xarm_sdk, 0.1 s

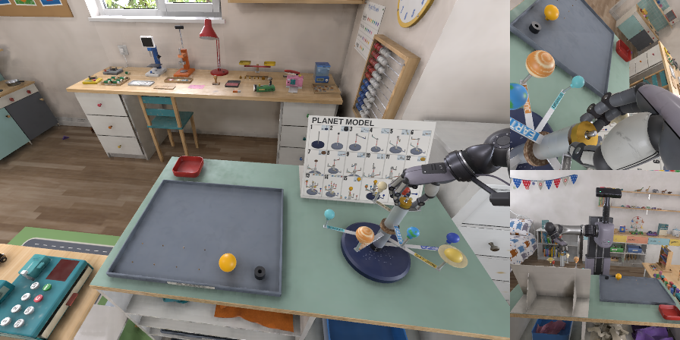R 435 -417 1030, 0 0 -100, 55 84 0, 21, tips 14 22 104, 21 55 106, 5 57 105, -9 35 49. Base. Head -8 41. Camera 133 -14 1436, 75 -10 -65, -14 -99 0
arm.set_servo_cartesian([435.2, -417.3, 1029.5, -179.8, 0.0, 146.8])
arm.set_gripper_position(222)
arm.move_thumb(14.2, 22.4, 104.1)
arm.move_index(20.9, 55.2, 105.6)
arm.move_middle(5.1, 56.8, 104.5)
arm.move_ring(-8.6, 34.5, 49.2)
base.move(0.0, 0.0, 0.0)
head.move(-8.0, 40.9)

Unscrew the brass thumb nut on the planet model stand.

arm.set_servo_cartesian([436.7, -417.2, 1030.4, -180.2, 0.1, 157.8])
arm.set_gripper_position(68)
arm.move_thumb(13.1, 40.3, 98.1)
arm.move_index(19.0, 44.4, 102.5)
arm.move_middle(4.4, 48.3, 101.5)
arm.move_ring(-8.6, 35.5, 47.2)
base.move(0.0, -0.1, 0.0)
